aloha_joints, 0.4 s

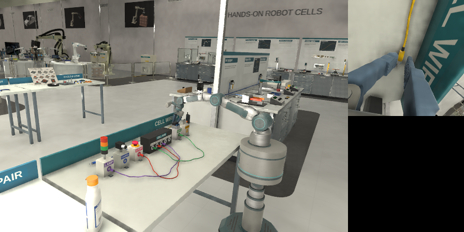R joints 15 68 38 0 54 87, 853 -220 38, 33 -8 -94, 92 -20 34, 21. Torso joints 227. Base. Camera -20 1874 736, 37 -89 -27, -92 -40 4
[0.263, 1.195, 0.657, 0.007, 0.941, 1.516, 0.23, 0.227, 0.000, 0.000, 0.000]

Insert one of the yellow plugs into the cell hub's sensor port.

[0.254, 1.238, 0.631, 0.005, 0.927, 1.524, 0.15, 0.227, 0.000, 0.000, 0.000]
